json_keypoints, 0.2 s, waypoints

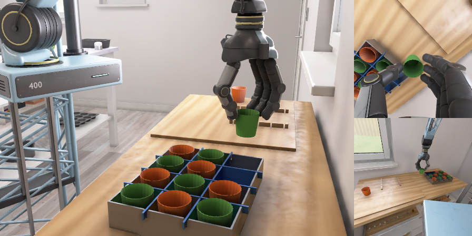R 666 211 136, 1 3 -100, 39 92 3, 49, tips 0 -37 176, 30 32 178, 0 36 179, -30 33 178. Camera 1111 -466 356, -67 68 -29, 71 70 0
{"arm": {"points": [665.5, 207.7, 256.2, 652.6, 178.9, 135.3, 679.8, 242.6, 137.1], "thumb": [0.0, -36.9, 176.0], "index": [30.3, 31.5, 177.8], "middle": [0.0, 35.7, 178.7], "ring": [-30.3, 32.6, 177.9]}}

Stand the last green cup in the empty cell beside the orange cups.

{"arm": {"points": [693.0, 156.1, 254.4, 683.2, 133.7, 133.8, 704.6, 183.7, 135.0], "thumb": [0.0, -34.4, 175.3], "index": [30.3, 32.1, 177.8], "middle": [0.0, 30.0, 177.6]}}
